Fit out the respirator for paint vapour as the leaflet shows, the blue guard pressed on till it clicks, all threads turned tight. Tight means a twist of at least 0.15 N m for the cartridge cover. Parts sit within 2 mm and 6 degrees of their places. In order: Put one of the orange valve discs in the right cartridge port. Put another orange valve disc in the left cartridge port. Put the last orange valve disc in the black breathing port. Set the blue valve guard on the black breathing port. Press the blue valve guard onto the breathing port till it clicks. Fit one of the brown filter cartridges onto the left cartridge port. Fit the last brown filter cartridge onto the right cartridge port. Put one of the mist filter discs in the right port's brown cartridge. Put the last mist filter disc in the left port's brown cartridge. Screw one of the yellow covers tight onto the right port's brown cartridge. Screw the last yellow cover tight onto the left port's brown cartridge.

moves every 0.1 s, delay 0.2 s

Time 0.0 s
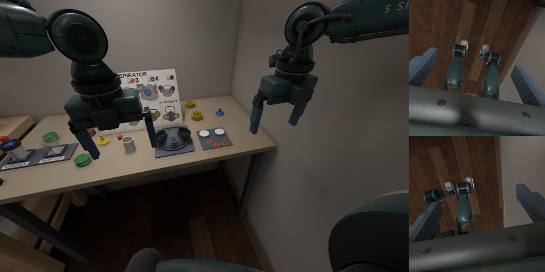C539 R541560335499600501595500531110e597491287 L453564317500600499595500531110e398499266 E482538

hold
E510500
E534500
E568500
E599500
E616500
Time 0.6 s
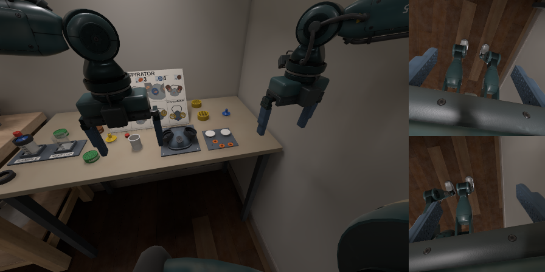C539 R549560332499600501597501524110e601491280 L459564320500600499597500524110e401499273 E486538

E616500
E598500
E565500
hold
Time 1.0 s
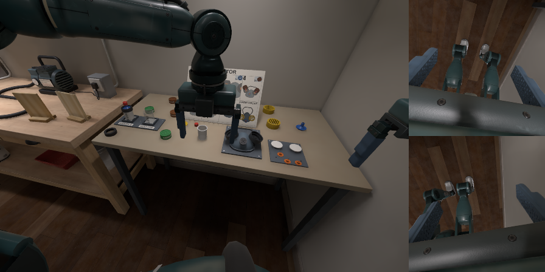C539 R589560297500600501597501477110e612491226 L504564327500600499597500477110e431499312 E513538

hold
hold
hold
hold
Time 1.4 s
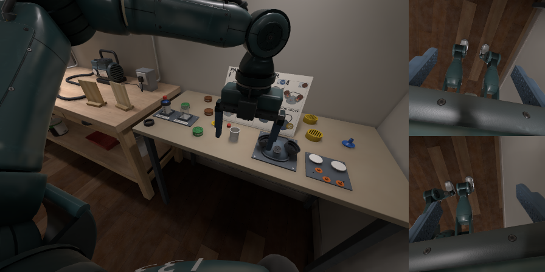C539 R599560281500600501592501461110e610491207 L520564325499600500592500461110e446499322 E523538

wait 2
B502502498
B506505492
B510510486
B515514479
B520519473
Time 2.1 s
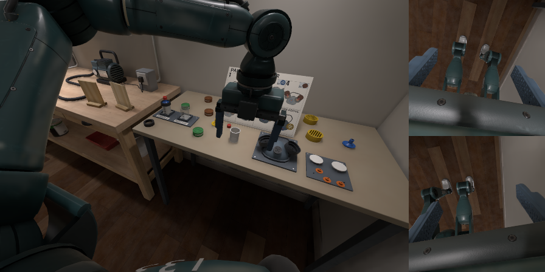C539 R599560281500600501592501461110e610491207 L520564325499600500592500461110e446499322 E523538

B525522468
B529525463
B532528459
B534531455
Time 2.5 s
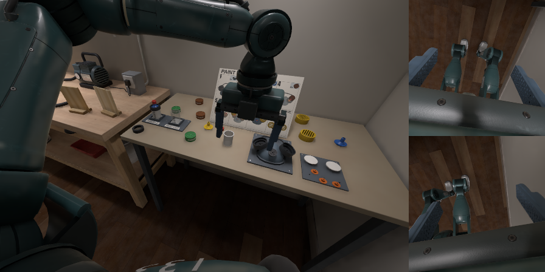C539 R599560281500600501592501461110e609491208 L520564325499600500592500461110e447499325 E523538

B537533451
B539534449
B540535447
B541536446
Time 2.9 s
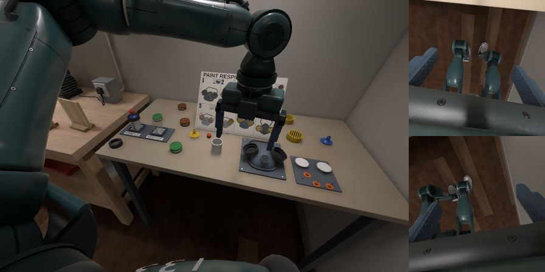C539 R599560280500600501592501461110e610491207 L520564325499600500592500461110e446499322 E523538

B542536446
B541535447
B539534448
B538533450
